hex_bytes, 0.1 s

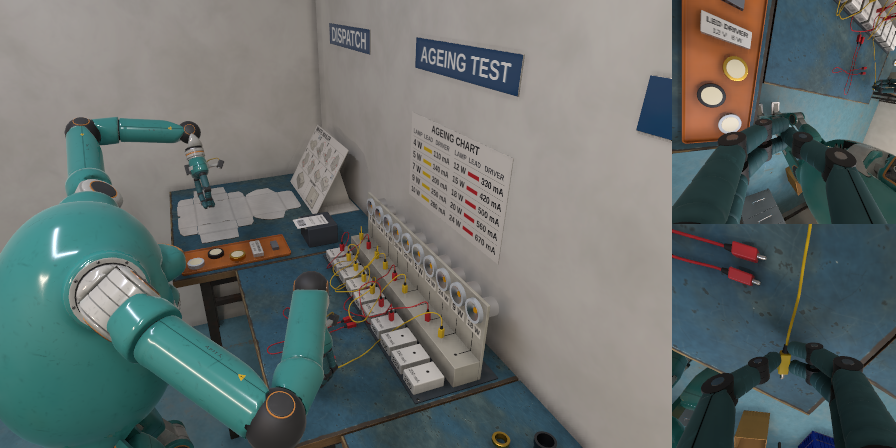R -75 775 777, -3 100 -3, 82 1 -58, 6, tips 0 -12 143, 12 12 145, -12 12 145. L -426 593 1351, 24 86 -45, 41 -51 -75, 0, tips 0 5 144, 12 -3 146, -12 -3 146. Base. Camera 824, -2 45 89, 100 3 0

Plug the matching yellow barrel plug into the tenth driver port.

7E98557957EB80E629FFF800800800800800800800800800800800800800800800FEF800800800800800800800800800800800800
